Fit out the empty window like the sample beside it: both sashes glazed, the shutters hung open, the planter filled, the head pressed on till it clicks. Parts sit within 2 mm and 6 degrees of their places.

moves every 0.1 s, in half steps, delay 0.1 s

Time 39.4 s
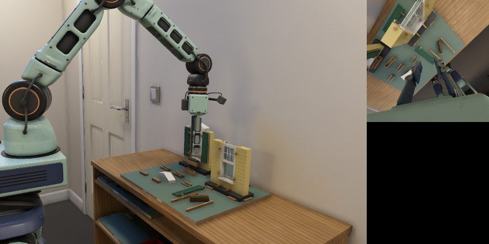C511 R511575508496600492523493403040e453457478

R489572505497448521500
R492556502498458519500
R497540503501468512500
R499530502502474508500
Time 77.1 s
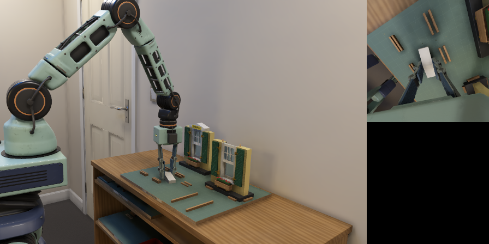C511 R488603537500600500590500544027e453464496

hold
hold
R502480500500498498500
R507458494503498495500
R521434483508496484500
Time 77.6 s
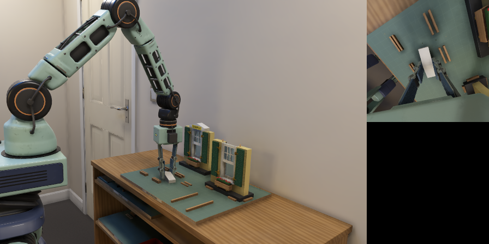C511 R488602537500600500589500545027e453463495

R537420473512494474500
R550406467515492470500
R559404465513492470500
R568406467509492477500
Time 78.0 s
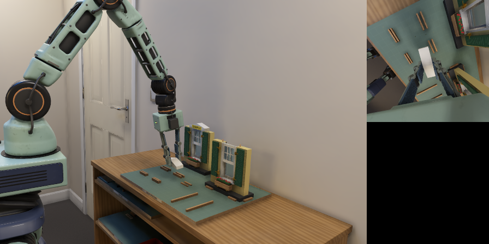C511 R497582531520597511585477548027e438448482

R573412468503492487500
R584420465497492497500
R588432464494492508500
R594444465490492517500
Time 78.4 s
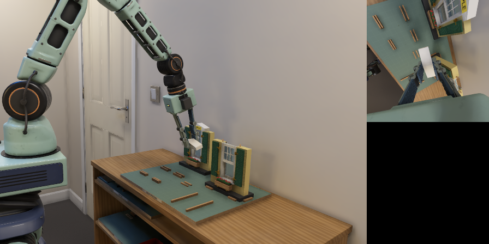C511 R511566524527595514580470552027e436446475

R594456465487492522500
R584472465487494522500
R573484470486496520500
R558494476489496515500
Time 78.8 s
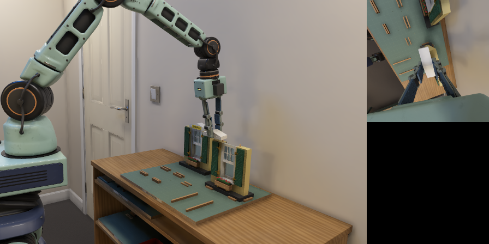C511 R531555517511599507580487559027e451455473

R545500483493496512500
R534502486494498508500
R526504490495498505500
R515508494
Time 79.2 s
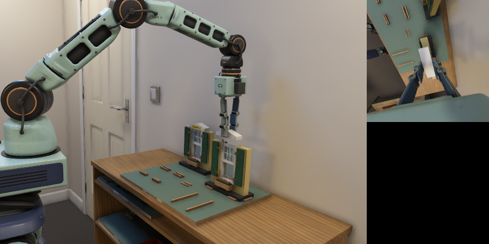C511 R542555512500600500579500561027e465468476

R505512497
hold
hold
hold
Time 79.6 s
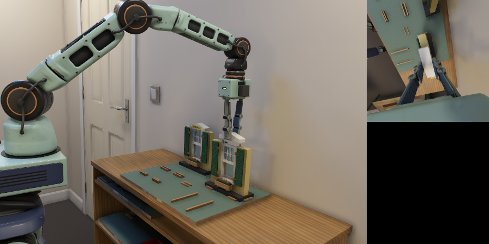C511 R543556512500600500579500562027e466469476

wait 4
R499502502
R499506506
R499508506
R501510504
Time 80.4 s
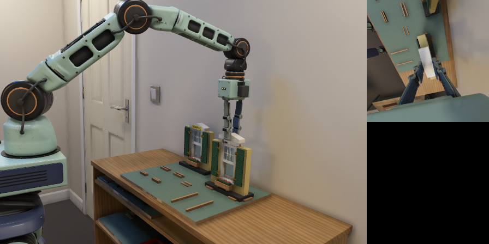C511 R543557513500600500579500562027e466469476

R500510500
R500510500
R500510500
R500510500
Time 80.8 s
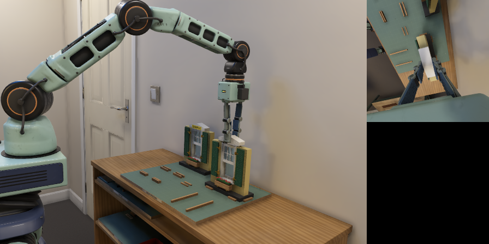C511 R543559513500600500579500562027e466469476

R500510500
R500512500
R500516500
R500520500
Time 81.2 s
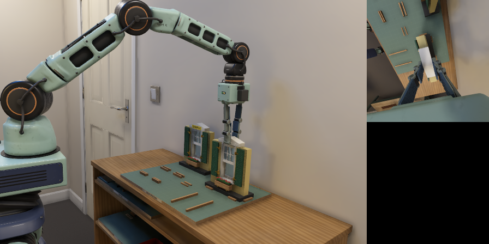C511 R543560513500600500579499562027e466470476

R500524500
R500502500
R500500500500500502500
R500500500
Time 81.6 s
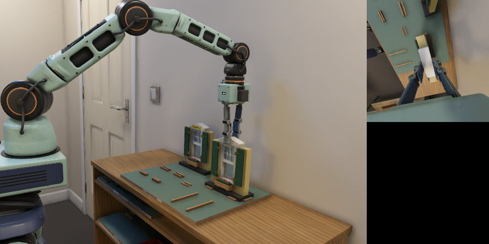C511 R543560513500600500579500562027e466470476

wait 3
R500498498
R500496498
R500496498499498502500
hold
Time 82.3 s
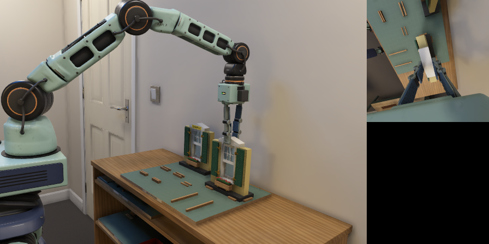C511 R543560513500600500579500562027e466469476

hold
R500500500500500500500
hold
hold
hold
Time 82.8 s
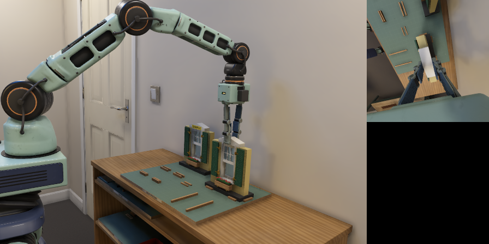C511 R543560513500600500579500562027e466470476

R500500500500500500513
hold
hold
hold
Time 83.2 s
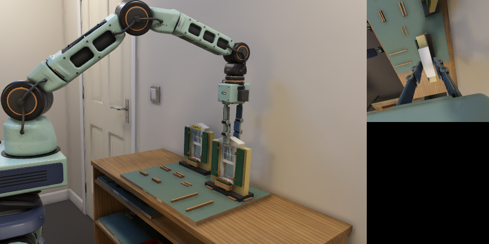C511 R543560513500600500579500562040e466470476

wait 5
R500498500
hold
hold
hold
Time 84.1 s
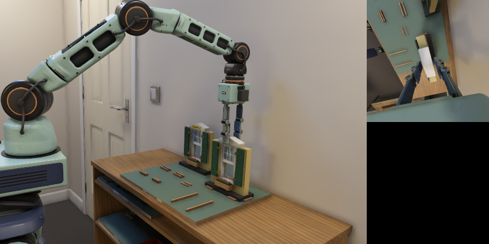C511 R543560513500600500579500562040e466470476

R500480500
R496462499
R480462494502500493500
R462472487505500485500
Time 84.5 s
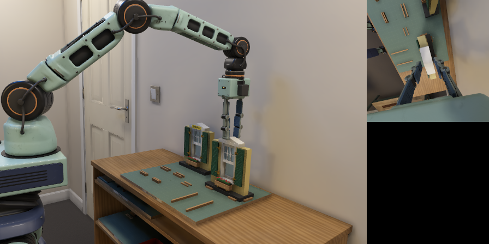C511 R542554512502600501579498562040e463465475

R441474479508498475500
R426474477511498471500
R422474476511500471500
R424478475510500473500
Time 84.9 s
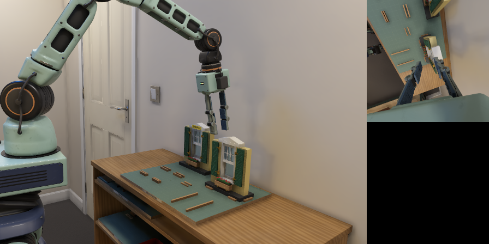C511 R529549508521598507576479562040e445450469

R442486481507500480500
R462492487505500486500
R482496494502500493500
R493500498
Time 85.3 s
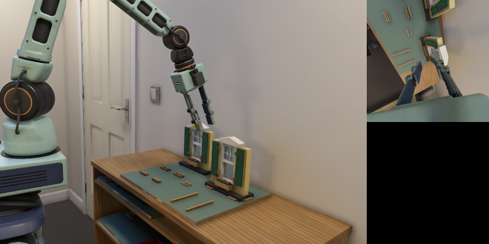C511 R518546504535593512572465560040e423440466

hold
hold
R500500500
hold
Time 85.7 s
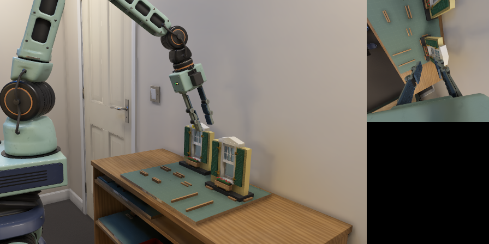C511 R518546504535593512572465560040e422440466

hold
hold
hold
hold
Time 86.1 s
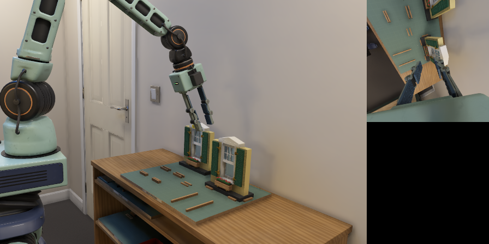C511 R518546504535593512572465560040e422440466

hold
hold
hold
hold
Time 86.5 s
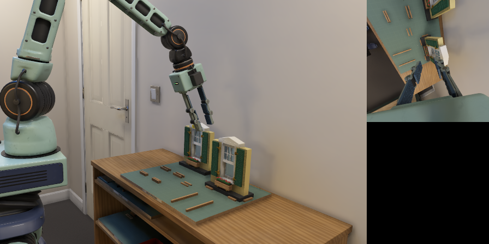C511 R518546504535593512572465560040e422440466

done
